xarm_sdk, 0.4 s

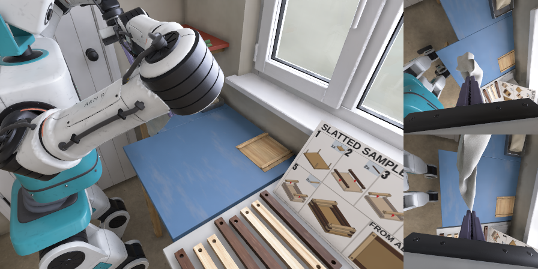R 369 -101 1066, 25 1 -97, 96 -10 24, 2. L 361 128 1107, 17 -34 -93, 94 -23 26, 2. Base. Camera 147 -648 1452, 40 66 -63, 85 -52 -1
right.set_servo_cartesian([369.3, -101.0, 1066.4, 165.9, -1.9, 84.6])
right.set_gripper_position(13)
left.set_servo_cartesian([360.7, 127.7, 1107.0, 164.6, 16.2, 72.0])
left.set_gripper_position(15)
base.move(0.0, 0.0, 0.0)

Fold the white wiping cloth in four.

right.set_servo_cartesian([354.0, -111.8, 1090.1, 169.1, 11.1, 88.3])
right.set_gripper_position(0)
left.set_servo_cartesian([351.3, 128.4, 1098.0, 168.0, 21.2, 83.4])
left.set_gripper_position(1)
base.move(0.1, 0.0, 0.0)
